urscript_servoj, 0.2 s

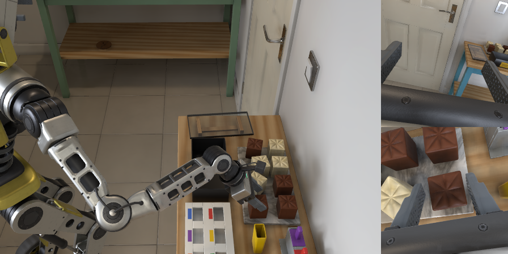R joints -13 59 30 88 -140 69 30, 392 -674 881, 44 -44 -78, -71 -70 0, 57. L joints -4 36 63 131 -67 83 -25, 321 337 1141, 74 -67 -7, -67 -74 -1, 110. Torso joints 382. Base. Camera -260 -1007 1811, 54 50 -68, 68 -73 0
servoj([-0.2262, 1.0364, 0.5295, 1.5426, -2.4359, 1.1985, 0.5252]) # right
rq_move(123) # right
servoj([-0.0693, 0.6208, 1.0940, 2.2798, -1.1708, 1.4435, -0.4314]) # left
rq_move(0) # left
set_torso([0.382])
set_base([0.000, 0.000, 0.0000])

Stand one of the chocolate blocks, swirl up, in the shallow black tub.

servoj([-0.2225, 1.0285, 0.5146, 1.5311, -2.4437, 1.1802, 0.5253]) # right
rq_move(130) # right
set_base([0.000, 0.000, 0.0003])
